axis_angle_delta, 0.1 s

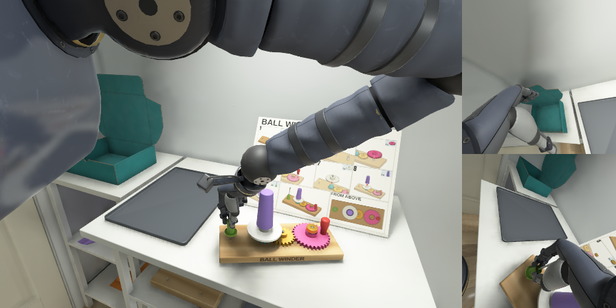R 322 -285 87, 0 0 -100, 91 40 0, 8, tips 14 35 124, 24 56 126, 6 61 125, -10 43 56, -22 42 51. L 609 32 548, 0 0 -100, -100 0 0, 96, tips 15 12 123, 21 -106 124, 4 -106 125, -13 -107 122, -28 -104 102. Camera -181 -282 476, 92 -1 -39, -1 -100 0

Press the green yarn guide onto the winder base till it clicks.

right position: 0.0 0.0 0.0; rotation: -0.88 0.03 0.47 0.1; gripper: 0.0; thumb: 0.3 1.7 -0.6; index: -0.2 -0.9 -0.3; middle: 0.0 -0.8 -0.3; ring: 0.0 0.0 0.0; little: 0.0 0.0 0.0
left position: 0.0 0.0 0.0
